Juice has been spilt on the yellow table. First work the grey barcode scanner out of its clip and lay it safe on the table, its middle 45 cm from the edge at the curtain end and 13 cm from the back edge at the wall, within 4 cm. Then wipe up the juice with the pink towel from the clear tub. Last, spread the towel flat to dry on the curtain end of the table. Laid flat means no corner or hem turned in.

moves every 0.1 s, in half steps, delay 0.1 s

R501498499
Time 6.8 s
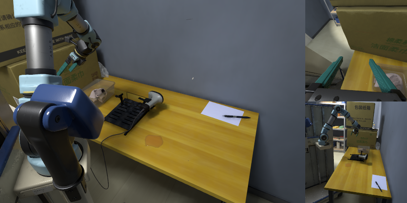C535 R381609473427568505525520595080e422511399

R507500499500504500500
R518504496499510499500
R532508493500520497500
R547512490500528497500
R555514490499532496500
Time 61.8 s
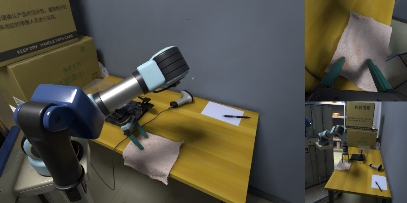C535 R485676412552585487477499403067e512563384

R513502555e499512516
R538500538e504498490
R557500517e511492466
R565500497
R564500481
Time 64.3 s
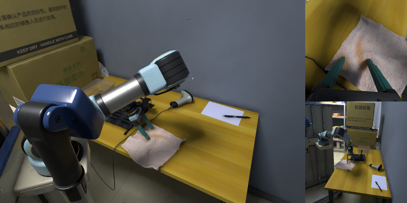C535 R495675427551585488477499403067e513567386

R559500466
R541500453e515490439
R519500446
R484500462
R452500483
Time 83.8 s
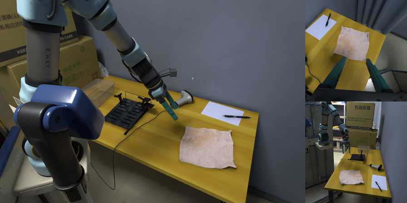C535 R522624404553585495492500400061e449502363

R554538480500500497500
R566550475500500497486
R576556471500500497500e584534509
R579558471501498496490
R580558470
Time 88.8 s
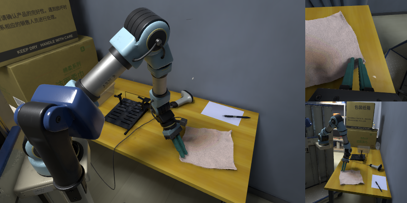C535 R532674391542584464434500425016e497537383

R499498499500500500520
hold
hold
hold
R500500500
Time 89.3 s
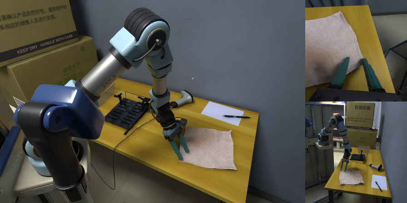C535 R532674391542584464434500425040e497537383

R500504500
R500508500
R500506500
hold
hold
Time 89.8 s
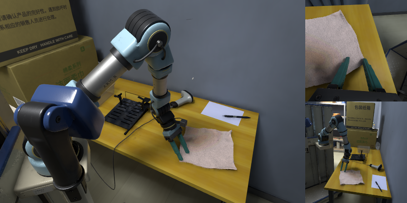C535 R532675391542584464434500425040e497538383

R499482499
R500460500500500500505
R504436504500494500500
R507418510500488500512
R513408518499480499500
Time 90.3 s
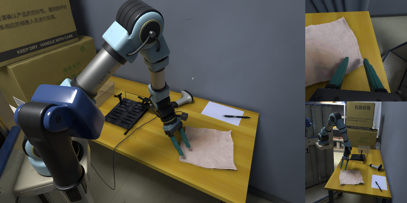C535 R533665392543583466437500422049e493532380

R517406525497472497513
R520404528497468497500e442444462
R520406528499470499512
R520410525500472497500
R517416525499472496504
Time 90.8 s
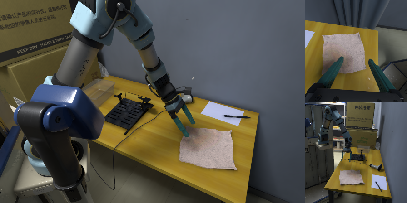C535 R538639399553582477460500408076e476516371

R514434520499478499500
R509456514499486499500
R506478506
R501492501500498500500
R500498500
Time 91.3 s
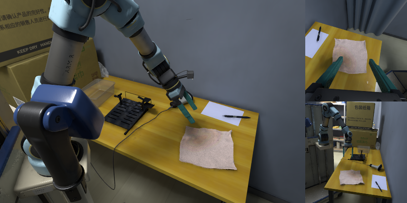C535 R540626403557581484474500404080e466509366

hold
hold
hold
hold
hold
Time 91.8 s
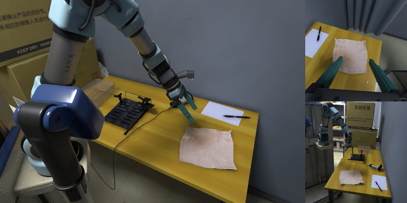C535 R540626403557581484474500403080e466509366

hold
hold
hold
hold
hold
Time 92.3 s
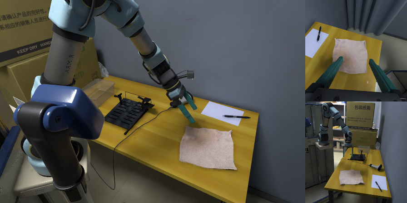C535 R540626403557581484474500403080e466509366

hold
hold
hold
hold
hold
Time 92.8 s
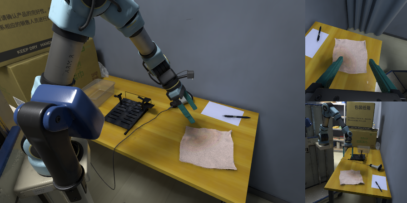C535 R540626403557581484474500403080e466509366

done
